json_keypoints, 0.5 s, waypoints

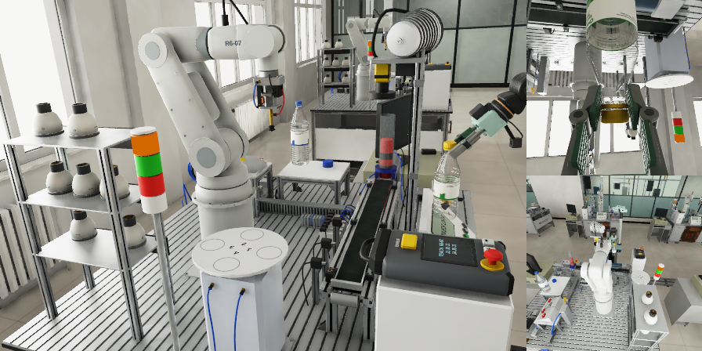R 528 88 496, 70 12 -71, -18 98 -1, 29. Base. Camera 595 1299 839, 35 -88 -33, -93 -35 -6
{"arm": {"points": [444.1, 73.4, 580.3, 532.1, 63.9, 495.7, 523.4, 112.0, 495.4]}, "base": [0.0, 0.0, 0.000]}

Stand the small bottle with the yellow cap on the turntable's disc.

{"arm": {"points": [507.9, 119.2, 594.5, 593.1, 126.7, 509.7, 588.8, 146.3, 509.5]}}
